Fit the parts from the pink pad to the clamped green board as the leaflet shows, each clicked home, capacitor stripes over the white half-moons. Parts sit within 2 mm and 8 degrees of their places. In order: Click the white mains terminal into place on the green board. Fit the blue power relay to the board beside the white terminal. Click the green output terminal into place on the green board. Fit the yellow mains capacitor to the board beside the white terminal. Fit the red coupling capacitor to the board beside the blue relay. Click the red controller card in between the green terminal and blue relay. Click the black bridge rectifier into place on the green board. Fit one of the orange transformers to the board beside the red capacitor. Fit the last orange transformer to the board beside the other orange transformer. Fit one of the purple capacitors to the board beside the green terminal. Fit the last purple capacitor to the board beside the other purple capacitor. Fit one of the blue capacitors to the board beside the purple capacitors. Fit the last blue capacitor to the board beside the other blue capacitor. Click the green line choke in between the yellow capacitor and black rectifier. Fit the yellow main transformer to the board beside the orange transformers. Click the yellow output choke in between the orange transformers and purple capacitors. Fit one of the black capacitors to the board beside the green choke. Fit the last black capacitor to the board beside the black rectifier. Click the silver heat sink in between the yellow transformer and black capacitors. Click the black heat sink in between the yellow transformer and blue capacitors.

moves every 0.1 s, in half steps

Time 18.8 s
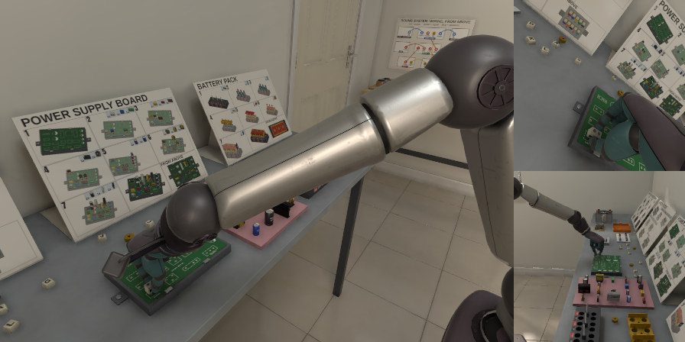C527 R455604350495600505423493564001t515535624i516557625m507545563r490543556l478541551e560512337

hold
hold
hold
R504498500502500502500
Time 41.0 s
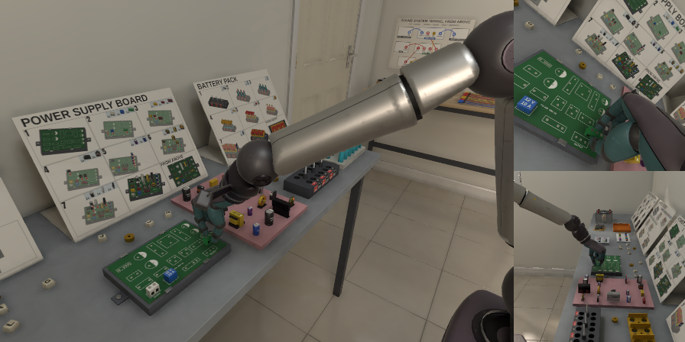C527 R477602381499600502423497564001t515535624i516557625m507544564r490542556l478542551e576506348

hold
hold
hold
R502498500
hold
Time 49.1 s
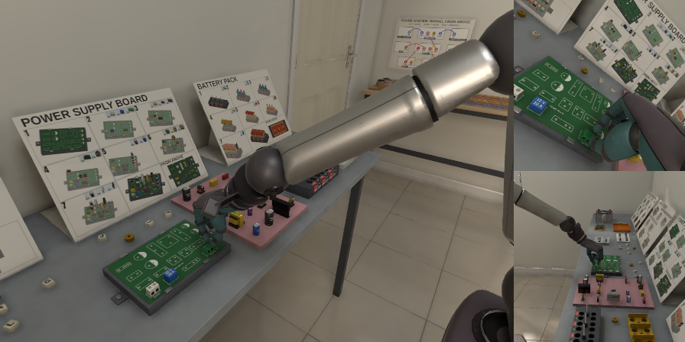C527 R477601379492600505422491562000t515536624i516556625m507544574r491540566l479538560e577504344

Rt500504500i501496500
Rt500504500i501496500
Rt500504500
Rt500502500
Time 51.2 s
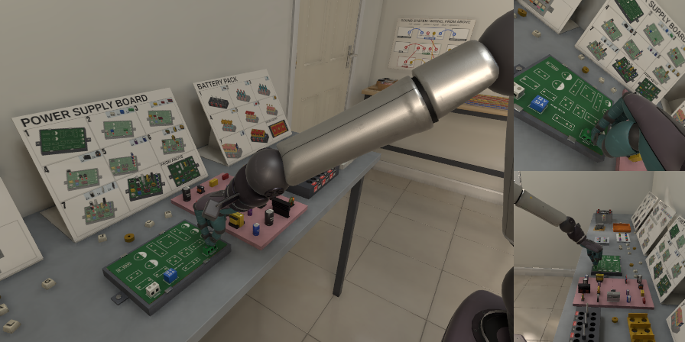C527 R477601379492600505422491562000t514542623i517550625m507545564r490542557l478541552e577504344

R496466562500500498500t501488501i498513500m500500508r500499508l501498507
R492474597t501487501i498514500r500499505
R488484625498500496500m500500502
R489490639498498496500m499500502r500500502l500500502e490536593
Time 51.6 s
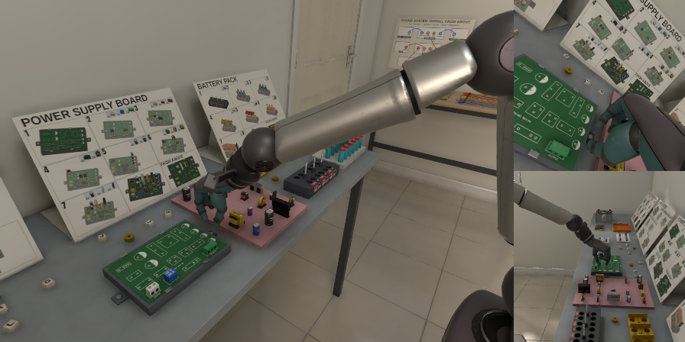C527 R476598394494600505422493562010t515530624i515564625m507544572r490540563l479539558e577506351

R489494643498498496500e490544601
R489496645498498496500m500500502r500500502
R487498647
R487498647496500498500m500499501
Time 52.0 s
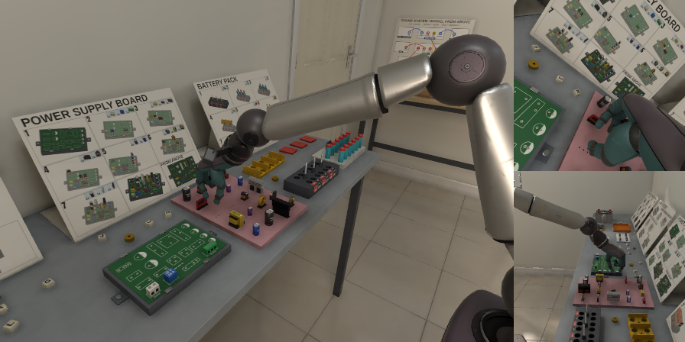C527 R473597417497600503421496561011t515529624i515565625m506544574r490540566l479539560e576513367

R487500647496500498500
R489500645496500496500
R489504643498498496500
R489508637498498496500
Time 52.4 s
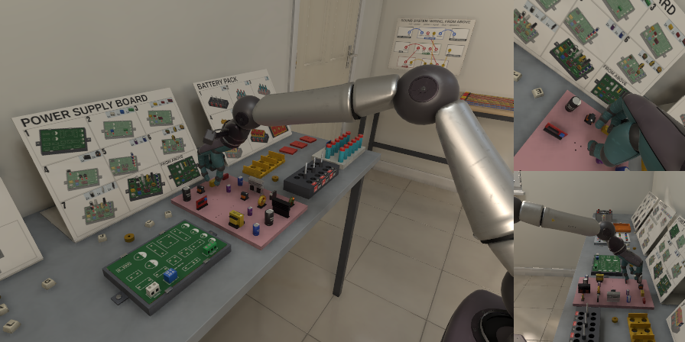C527 R471597440499600501421499561011t515529624i515565625m506544574r490540566l479539560e572525381

R491516613
R495522582
R499516548500500500500
hold
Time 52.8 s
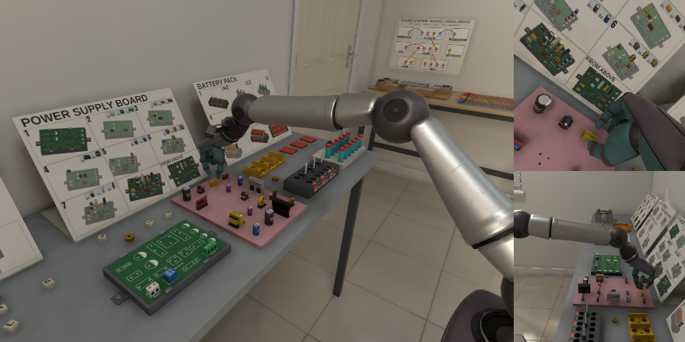C527 R470600453500600500420500560011t515529624i515565625m506544574r490540566l479539560e567537389

R501502508
hold
hold
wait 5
R502510498
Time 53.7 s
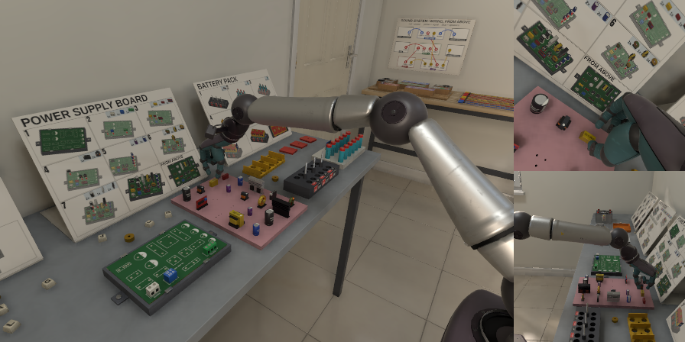C527 R470601453500600500420500561011t515529624i515565625m506544574r490540566l479539560e567538390

R502522498500502500500
R502532498
R502532498
R502522498
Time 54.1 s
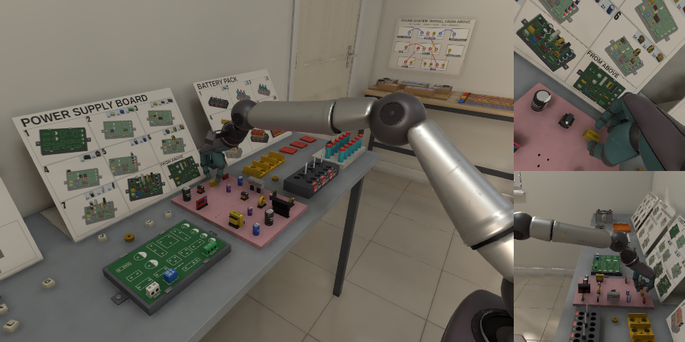C527 R470605453500600500421500561011t515529624i515565625m506544574r490540566l479539560e567539390

R502512498
hold
Rt500505500i500496500
hold
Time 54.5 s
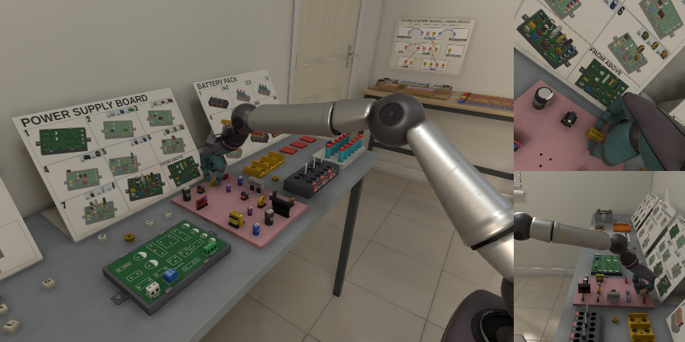C527 R469607453500600500421500561009t515530624i515564625m506543574r490540566l479539560e567539390

Rt500505500i500495500
Rt500504500i500495500
Rt500504500i500495500
Rt500501500
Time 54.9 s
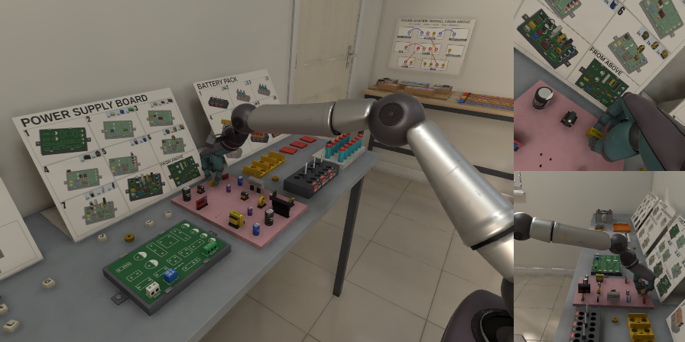C527 R470607453500600500421500561002t515535625i516559626m506543574r490540566l479539560e567539390

Rt501504498i501495498
Rt501509497i501491497m500500497r500500498l500500498
R502496500t501514495i502489495r500500497
R502480498i502489496m500500497l501500497
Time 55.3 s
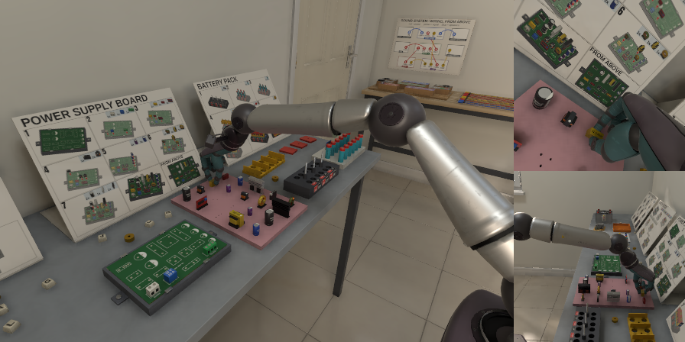C527 R470607453500600500421500561000t515535624i516557625m506544572r490540564l479539558e567539390

R499460490i502489496m500500497r500500497
R494444462t502512496m500500497r500500497l501500498
R485440429i502488496m500500497r500500497l500500498e508452465
R481448397e507440451
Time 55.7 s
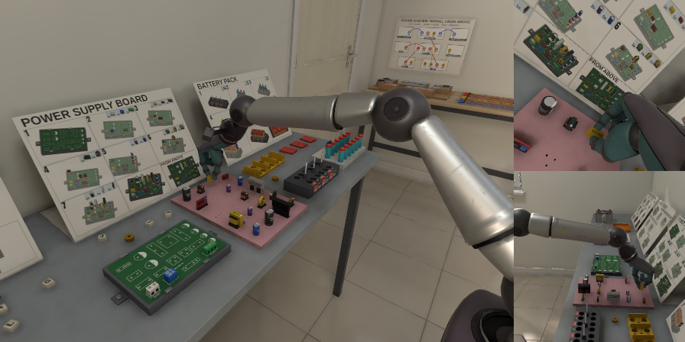C527 R469600448500600500421500561000t515536624i516558625m506544568r491540560l479539555e567535387

R476462379500502500500m500500497r500500497l500500498e504438442
R476476367
R473486363500502502500m500500497r499501498l500501498
R473492361
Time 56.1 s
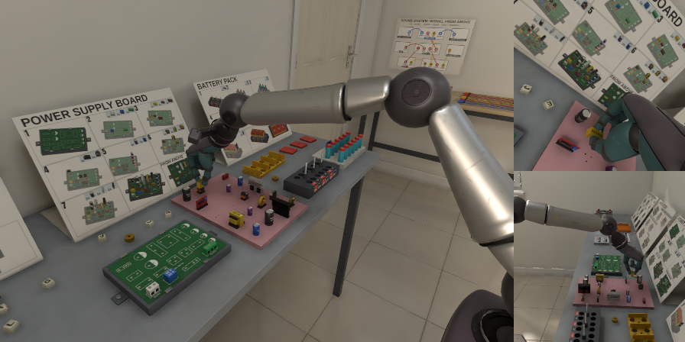C527 R464595429500600500421500562000t515536624i516558625m506544565r490540558l479540553e567525378

R473496361m500501498l500501498
R475498361m500501498r500501499
R475498363502502500500
R475498363
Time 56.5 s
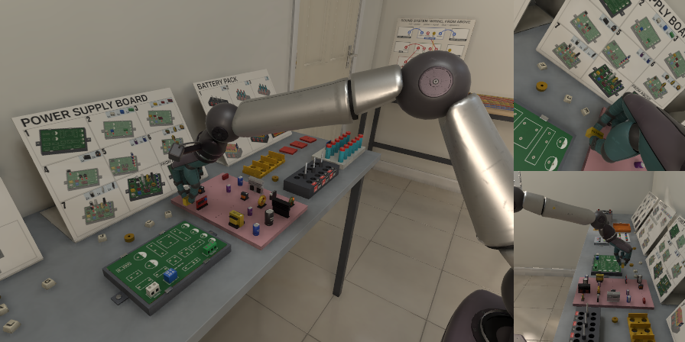C527 R460595407499600500422499562000t515536624i516558625m506545563r490541557l478541551e566518366

R475498363r500502499l500501500
R475498363e482484441
R475500363e480488443
R473502361e478492443
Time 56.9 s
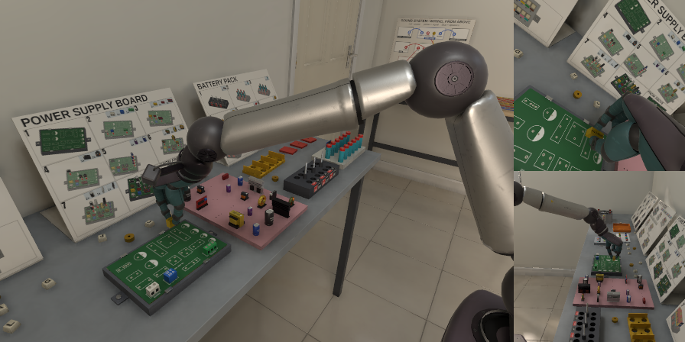C527 R456595385499600501422499563000t515536624i516558625m506545563r490543556l478542551e563515356

R473506361500502502500e476496443
R475514365
R478522375
R484532403
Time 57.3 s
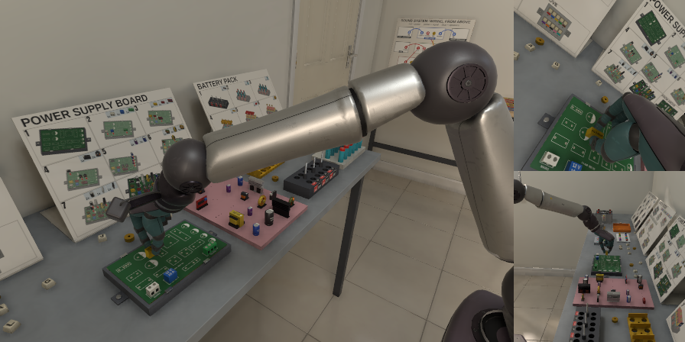C527 R451597364498600501423498564000t515536624i516558625m506545563r490543556l478542551e559514347

R490538435
R496530466
hold
hold
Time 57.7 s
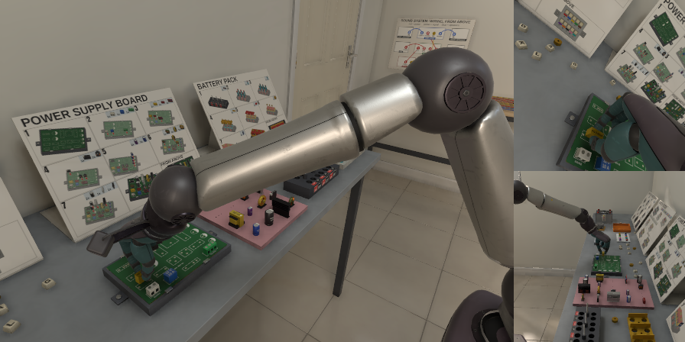C527 R450602355498600501423498564000t515536624i516558625m506545563r490543556l478542551e556516343

hold
hold
R502502498502502502500
R504504496502504504500
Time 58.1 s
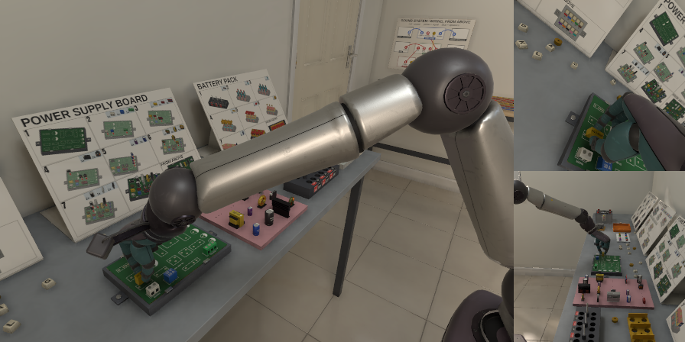C527 R450602355498600502423497564000t515536624i516558625m506545563r490543556l478542551e555516343

R504504496
R504502498
hold
hold
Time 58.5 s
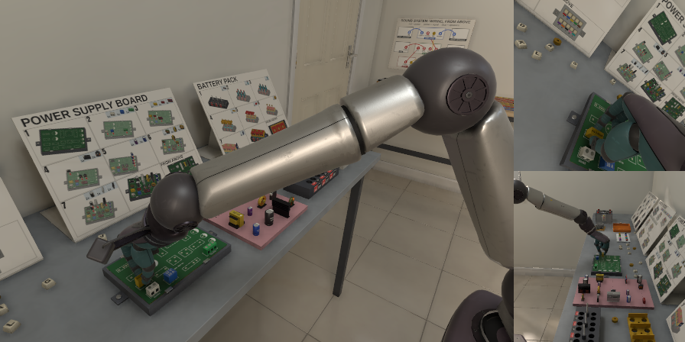C527 R450603355497600502424496565000t515536624i516558625m506545563r490543556l478542551e555516342

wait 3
R502498502
Rt503512497
hold
hold
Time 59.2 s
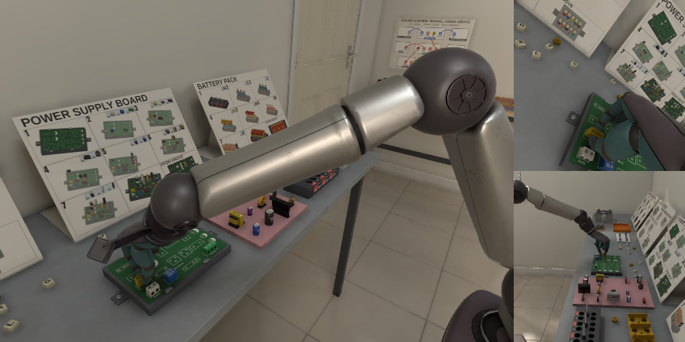C527 R450603355497600502424496565000t516536624i516558625m506545563r490543556l478542551e555516342

hold
R504498502500498500500
R504500502498494500500
R502500504
R502502504
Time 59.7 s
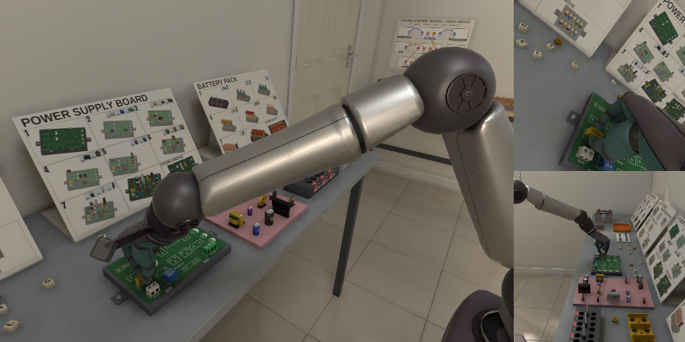C527 R450603355497600502423496564000t516536624i516558625m506545563r490543556l478542551e556516342

R502502500
R502504500
hold
hold
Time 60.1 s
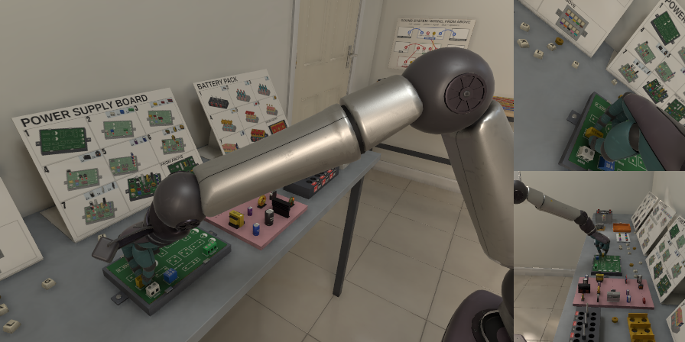C527 R450604355497600502422497563000t516536624i516558625m506545563r490543556l478542551e556516343

hold
R502504500t502519492i503481492m500500501
R504506500t503526488i504475488
R504510500500502500500t504527488i505474487
R504514500500504500500m500500499
